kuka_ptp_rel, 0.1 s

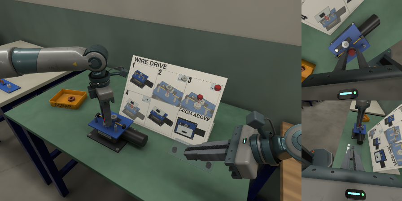R joints -5 70 15 112 -63 75 -55, 482 -393 1027, 25 76 -60, 95 -32 -1, 13. L joints 86 5 -88 77 -95 91 21, 636 -69 952, 0 0 -100, -77 -63 0, 34. Torso joints 727. Base. Camera 142 -337 1445, 79 15 -60, 19 -98 2

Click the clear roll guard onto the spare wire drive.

R: GRIP(0.4)
L: PTP_REL {A1 -0.27, A2 0.03, A3 0.43, A4 -0.22, A5 -0.04, A6 0.21, A7 11.56}
